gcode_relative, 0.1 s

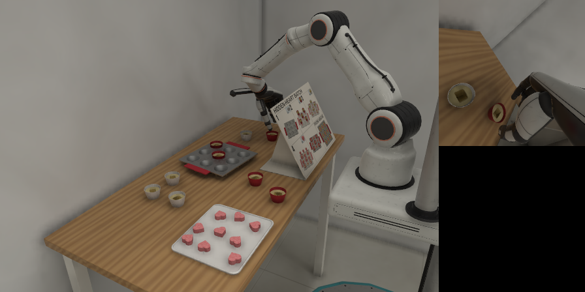R 594 -360 957, -31 -5 -95, 18 -98 0, 51, tips 21 16 177, 21 116 178, 9 62 105, -14 57 94, -31 56 85. Base. Camera -13 1084 1558, 48 -77 -42, -86 -51 -4

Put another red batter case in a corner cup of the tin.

G91 G1 X0.2 Y0.9 Z-8.5 A0.0 B0.0 C0.0 S44.1
M100 (thumb) 0.0 1.0 0.0
M100 (index) 0.0 -1.3 0.0
